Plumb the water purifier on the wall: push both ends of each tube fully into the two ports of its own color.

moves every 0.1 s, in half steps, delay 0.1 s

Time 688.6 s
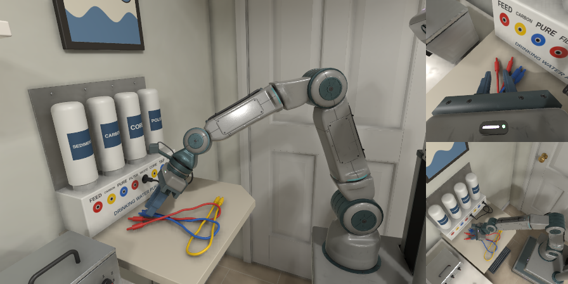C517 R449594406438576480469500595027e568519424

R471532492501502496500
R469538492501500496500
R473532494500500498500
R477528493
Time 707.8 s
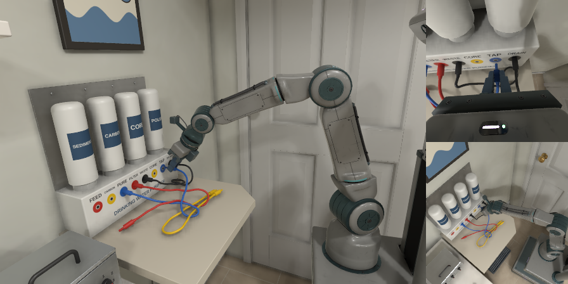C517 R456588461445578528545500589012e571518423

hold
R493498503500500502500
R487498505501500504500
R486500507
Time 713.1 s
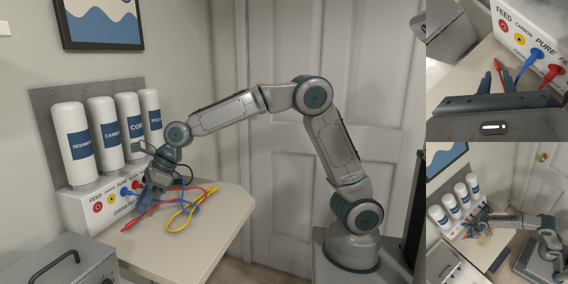C517 R442594407449583479462500592026e558523422

R482518498507474485500
R482520496506476489500
R485524495505482493500
R485526495503490495500
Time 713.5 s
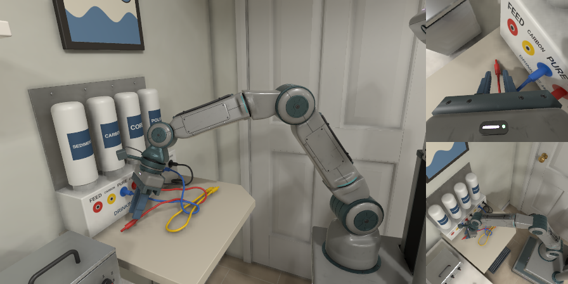C517 R438598406462589475445500584026e547529423

R487528491
R489524492
R495514495
hold
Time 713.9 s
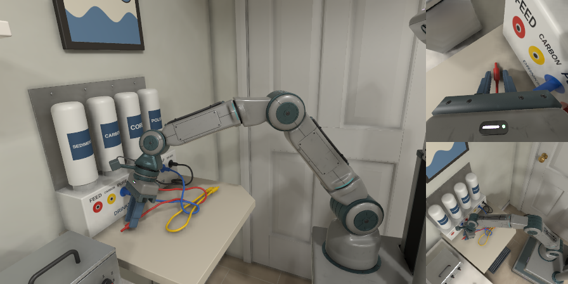C517 R436603405465590475441500581026e542532423

hold
R500498500500500500474
R500500500
hold
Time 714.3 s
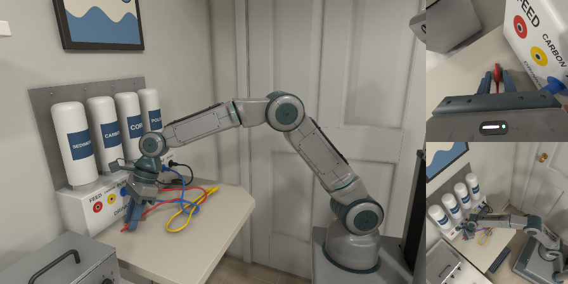C517 R435604405465590475442500581017e542533423

hold
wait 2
R500476500500506502500
R498452500497514504500
R496442497496524507500
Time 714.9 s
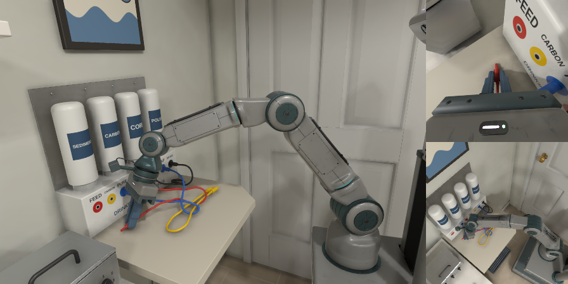C517 R435602405464590475443500582013e543532422

R495450495496530509500
R496460489496532509500
R494472491496534509500
R492482488496534511500
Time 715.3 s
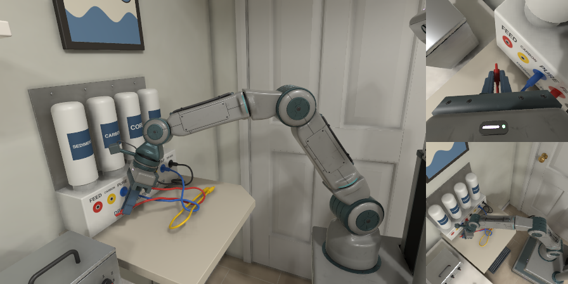C517 R434591403454587481461500592013e548528419

R492484488496534511500
R494490489498534510500
R494494489500532510500
R494496489500532510500e511500455
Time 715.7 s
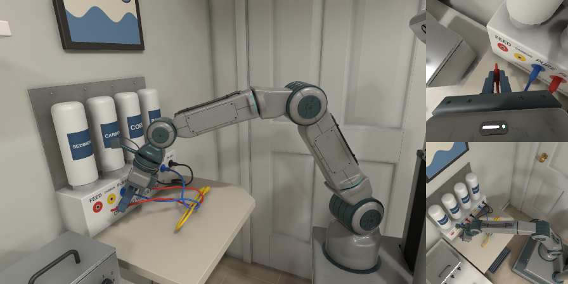C517 R433588401444583492486500599012e552526413

R494496489500534510500
R490498488500534512500
R489498492502534511500
R489500496502534511500
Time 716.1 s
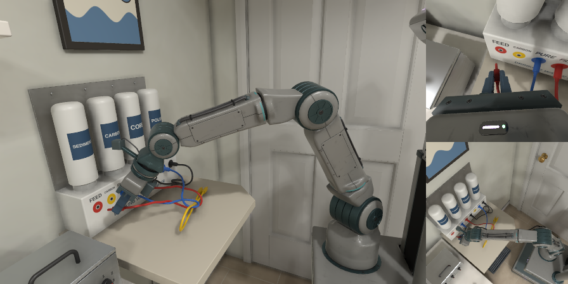C517 R431587399437578507511500599012e554527404

R487498495502534511500
R482500500502532511500
R479502504502528509500
R480504506503520507500
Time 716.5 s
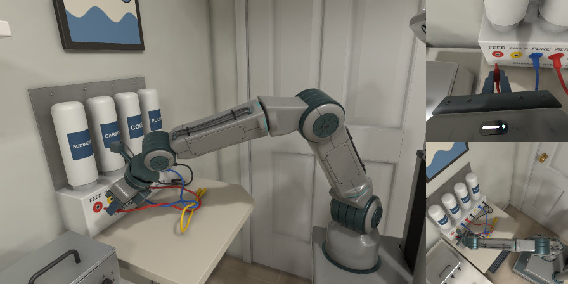C517 R428587398436573524535500594012e553531393

R482502509503514505500
R489502506
hold
hold
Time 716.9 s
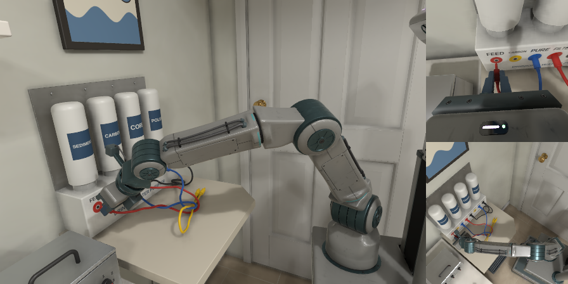C517 R424588399436570532545500589012e549536388

hold
R493500505
R488500508
R486502509500502500500
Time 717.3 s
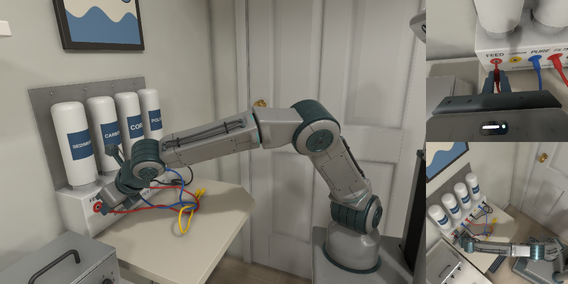C517 R424588400436570532545500589012e548536388

R486500509
R484500509
R484498511500500502500
R478498516501500504500
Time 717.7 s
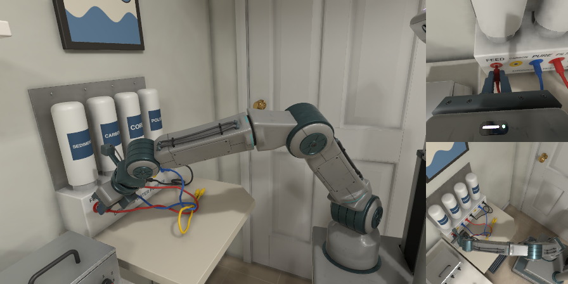C517 R421588401437571532546500589013e545538389

R476498520503500507500
R478498520503500507500
R473498525503500507500
R470498527505500507500
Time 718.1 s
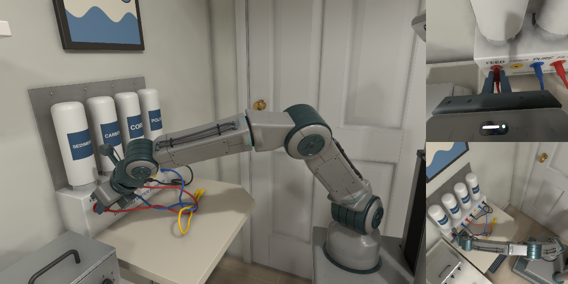C517 R420588402436570532545500589013e544538389

R469498531504502509500
hold
hold
R484498519503502505500
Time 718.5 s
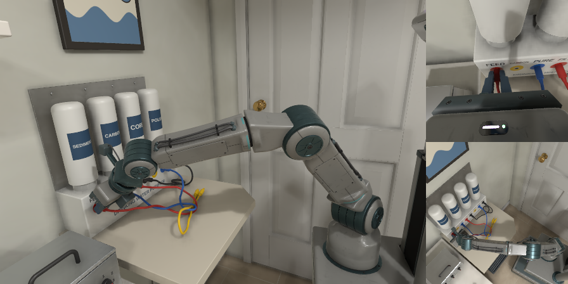C517 R419588403436570532545500589013e544539390

R492498511502502502500
R497498504500502500500
R500498502500502500500
R502500502
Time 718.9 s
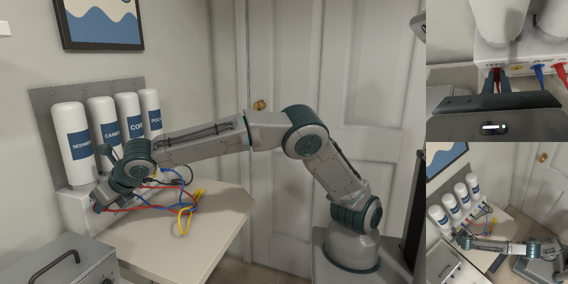C517 R419588403436570532545500589013e544538390

R502500500
hold
R502498500
R502500500500500500514
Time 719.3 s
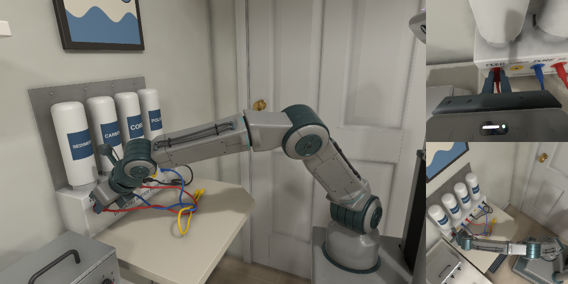C517 R419588403436570532546500589013e544538390

R500500500
R502496498500502500500
R515480495498508500500
R534460493496514499492
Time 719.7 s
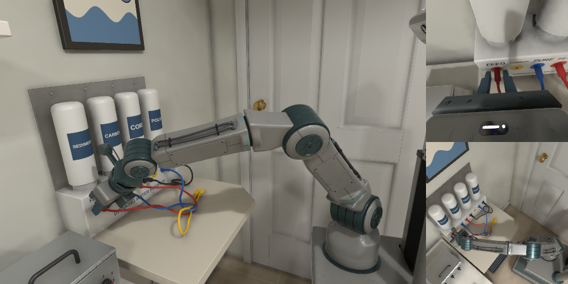C517 R420588402437570533546501589027e544538389

R555456503494524501500
R566466515491532502500
R570482528491536504500
R566494536491538504500
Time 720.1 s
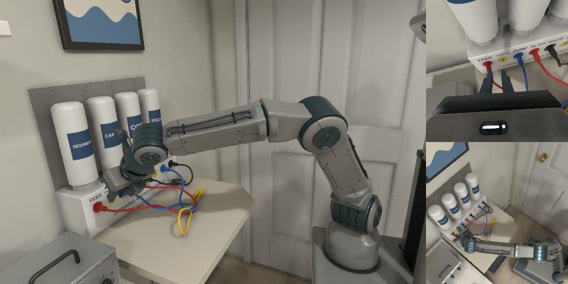C517 R432580403443571541562506578019e552534387

R566500538491536504500
R566500538491536504500
R566500538491536504500
R566504536491536504500
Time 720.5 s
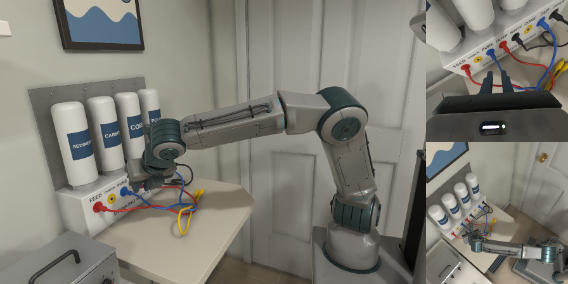C517 R446579412453572550581513557019e561530387

R568504538493536505500
R568504538493536507500
R566508536493538507500
R568510536495538507500
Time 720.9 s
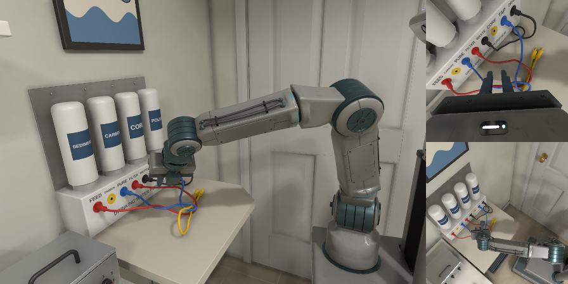C517 R461580420464574557592520532019e569526388

R568514536494536509500
R572516539494536509500e534490503
R567522540496536507500
R562528539496536507500
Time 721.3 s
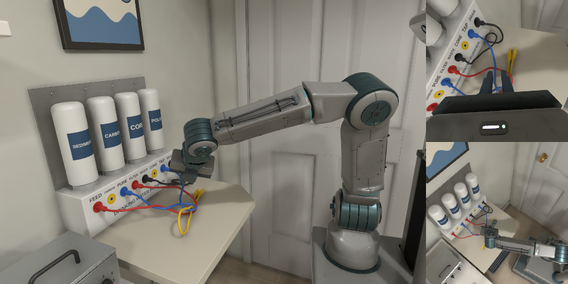C517 R476584428476574563596527505019e576523389

R547534542496534509500
R528538542498530508500
R512534533501522506500
R502526523499514504500
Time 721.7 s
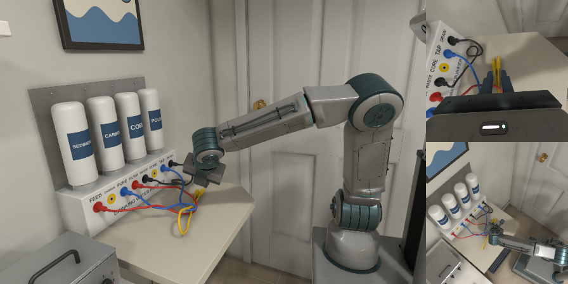C517 R485592438487574566592534480019e576525386

R501512515500508502500
R499504504
hold
hold
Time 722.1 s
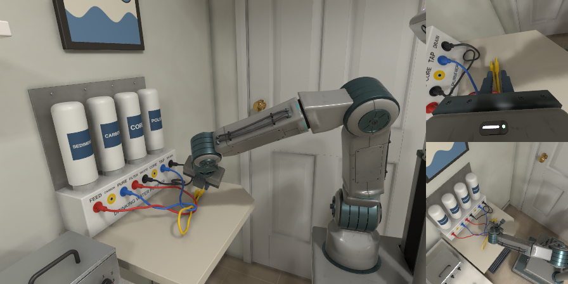C517 R485594440489574567591535477019e574526385

R498516518
R495532536500502500500
R494536540
R495530534
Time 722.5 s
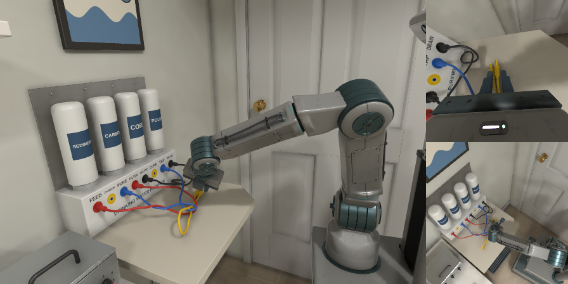C517 R484598444489574567591535476019e572526384

R498528528
R498524522
R498514512
hold
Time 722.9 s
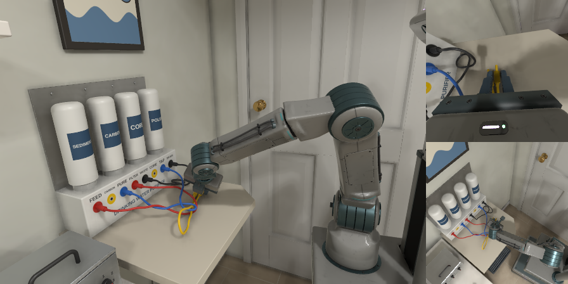C517 R483603449489574567591535476019e567528384

R499506506500500500491
hold
hold
hold
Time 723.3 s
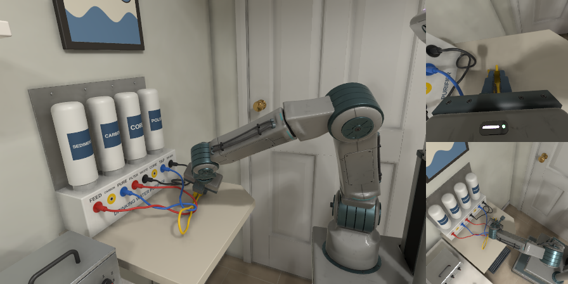C517 R483603450489574567591535476013e567528384

R504506501497498493500
R510506500496492487500
R517506497494488478500
R524506495494484470500
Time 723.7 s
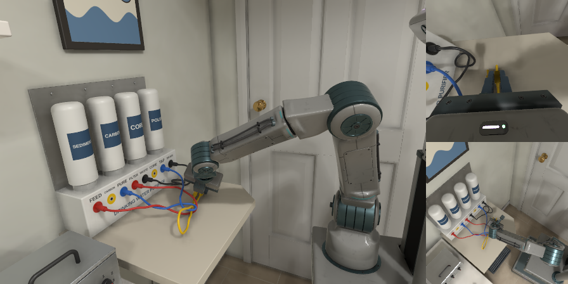C517 R484603450491575565593529480013e568527386

R525504495495482466500
R526502493494482468500
R522500494495486473504
R515500497498490481500
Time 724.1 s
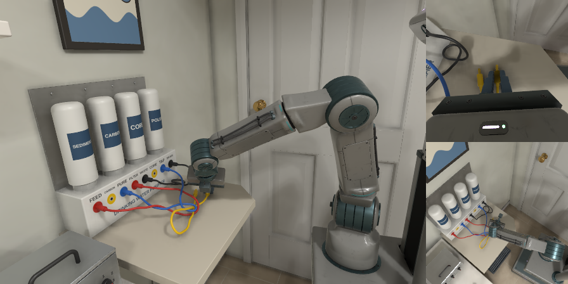C517 R489603449500579562599507491013e568525391

R509500498500494490500
R506500499499498494500
hold
R500500502500500500500
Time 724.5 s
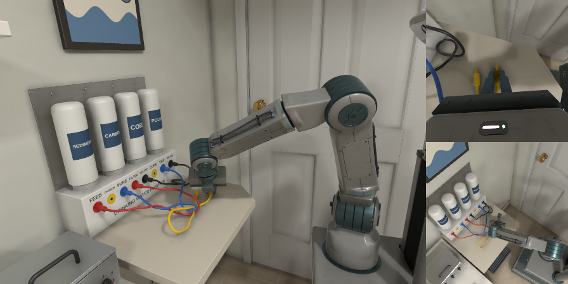C517 R491603448503579561600500495013e568524392

hold
hold
hold
R500500500500500500510
R500500500500500500504
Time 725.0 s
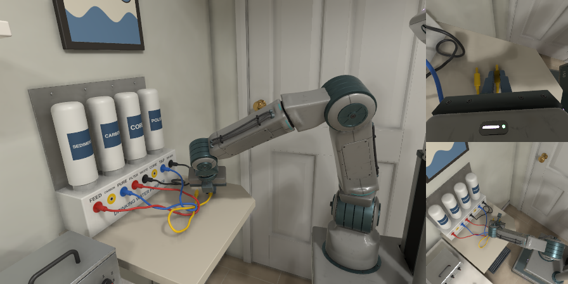C517 R491603448503579562600500495014e568524392

hold
hold
hold
R501504496
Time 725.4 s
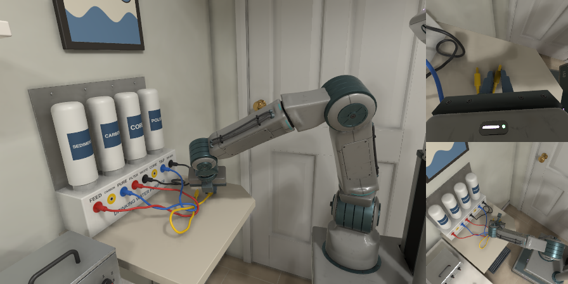C517 R491603448503579562600500495017e568524392

R500510492
R500512492
hold
hold
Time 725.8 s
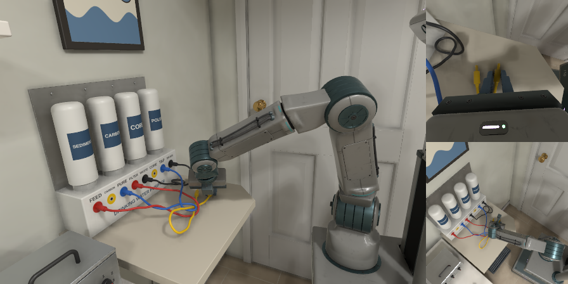C517 R491604447503579562600500495017e568525391

R500504500500498500491
R500504500500500500492
R500504500500500500494
R500504500498500500494
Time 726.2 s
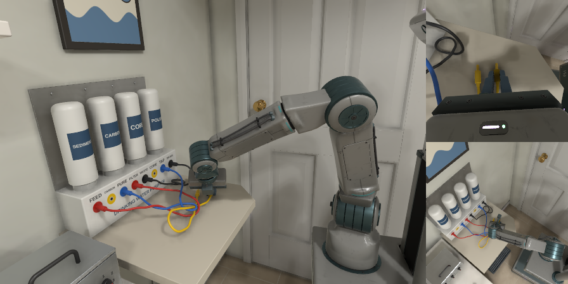C517 R491604447503578562600500495013e568525391

R500504500498500500494
hold
hold
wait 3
R511480498
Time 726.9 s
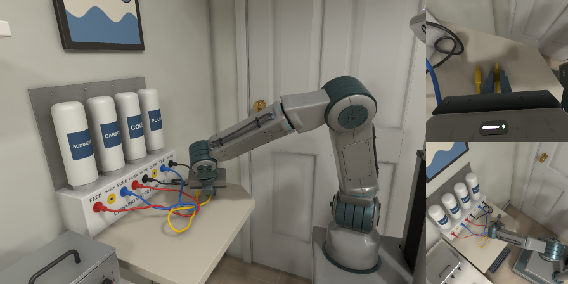C517 R491604447503579562600500495013e568525391

R524452495502500500500
R528424483502496500500
R519416465502492500500
R493432442502484500500
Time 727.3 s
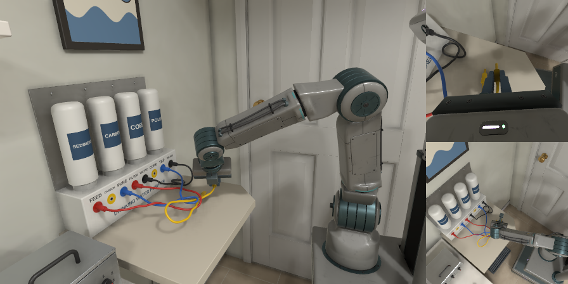C517 R495593444501578562600500498013e576521397

R467452420502476498500
R451466407502470498500
R447472406500470500500
R446474405498470502500
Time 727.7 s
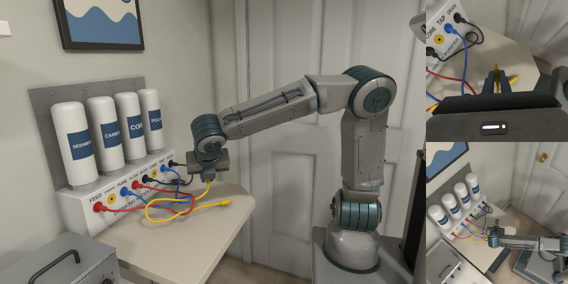C517 R488582426490577563599499516013e580520397

R446476405498470500500
R442476411500468500500
R437478418500466502500
R431484439500464502500
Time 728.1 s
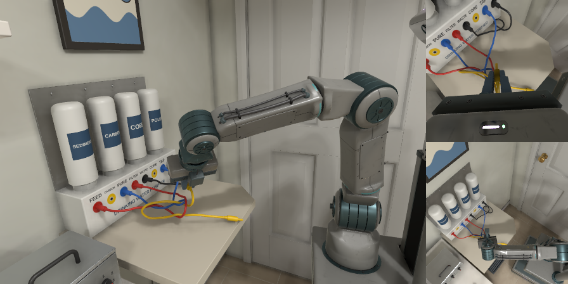C517 R476577406476577559592499538013e576523390

R426492463500462500500
R421502488500462500500
R420506504498462502500
R419510518498462502500
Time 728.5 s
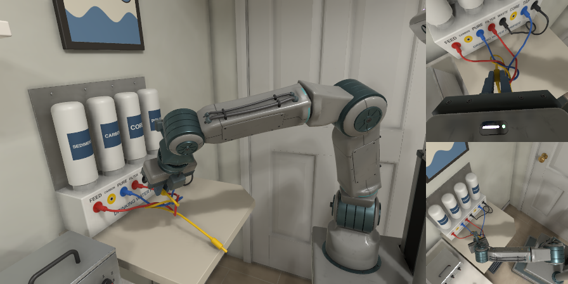C517 R459576400461578550578499563013e569526387

R419512527500462502500
R420516531500464500500
R422520531500466500500
R431528527500472502500
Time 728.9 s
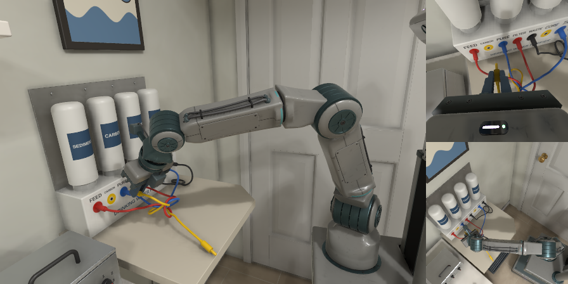C517 R442579405449578536558499582013e560528391

R444534524500480502500
R462536517500488500500
R475530511500492502500
R489516506
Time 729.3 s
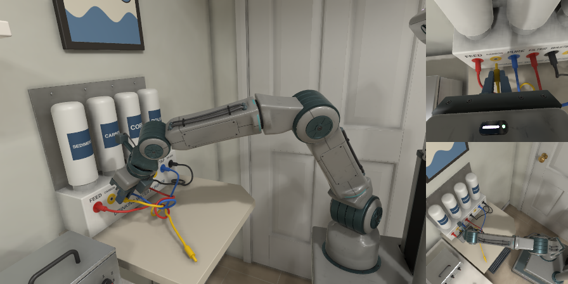C517 R431587409445578529546500589013e551531395

hold
hold
R500500500
hold
R493500505502500500500
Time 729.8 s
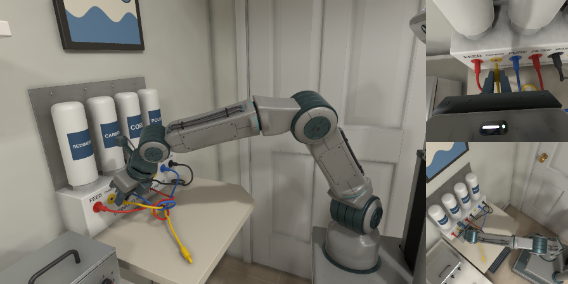C517 R430588410444578528545500589013e550532396

R486500507
R484500509
R486500507
R486500509500502502500
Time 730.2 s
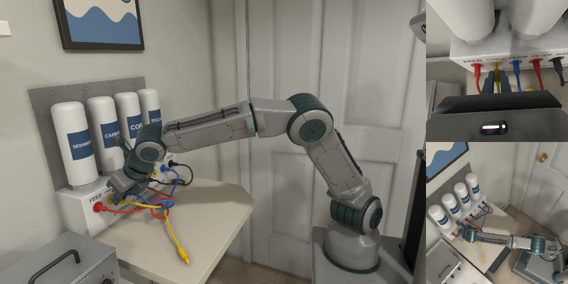C517 R427588411444578529545500589013e548533396

R484500511502502502500
R481500515503500505500
R482498517
R478498520501500506500
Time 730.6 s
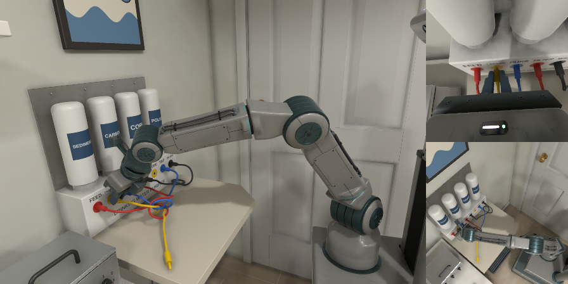C517 R425588412443577529545499589013e546534396

R475498522503500507500
R479498522505502507500
R476498526
R476498526
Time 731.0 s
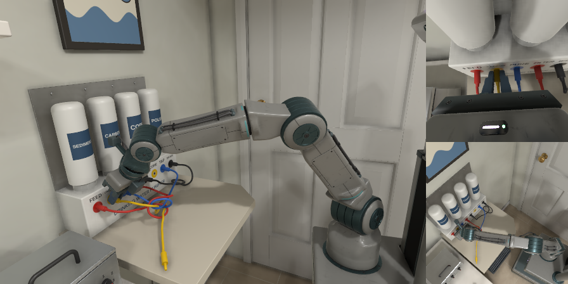C517 R424588413443577529545500589013e545535396

hold
R484498517503500507500
R492500509502500502500e502502490
R497500504e502502488
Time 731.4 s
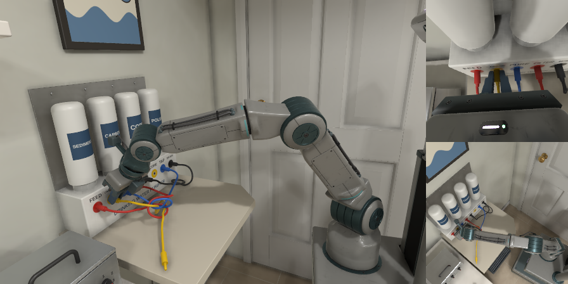C517 R424588413444578528545500589013e545535397

R502500500502502500500
R502500500
R502500500
R502500500
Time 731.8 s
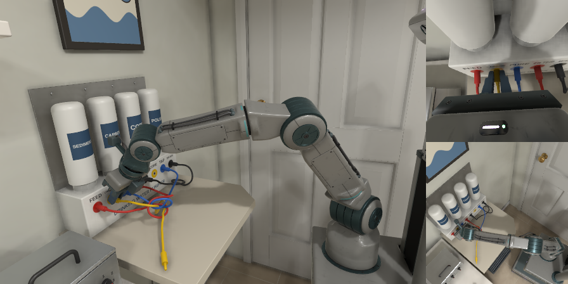C517 R424588413444577529546500589013e545535396

R502500500500500500500
hold
R502500498
R502500498500500500514
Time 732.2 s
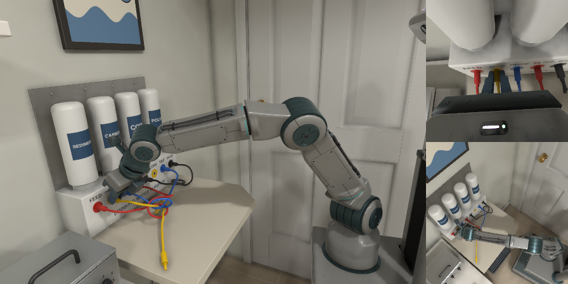C517 R424588413444577529546500589013e545535396

R500500498
R502498498
R513482495500492498500
R525468487500482498510
